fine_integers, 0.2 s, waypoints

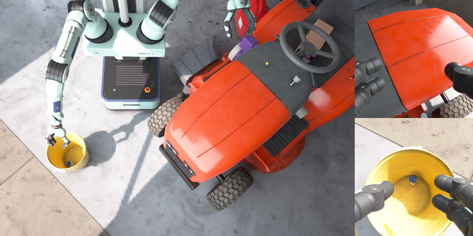R 673 -462 433, 43 -16 -89, -36 -93 0, 54, tips 0 -39 177, 15 37 178, -15 38 178. L 307 613 1152, 73 16 -67, 22 -98 0, 84, tips 0 54 177, 15 -52 178, -15 -52 178. Camera 1167 152 2180, -36 11 -93, 5 99 10
67266,-46186,43271,29225,-5418,7098,5430,0,-3920,17694,1517,3737,17813,-1517,3783,17804,30710,61313,115221,-27747,-3029,-12410,8428,0,5442,17665,1517,-5241,17832,-1517,-5230,17783

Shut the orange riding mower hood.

done
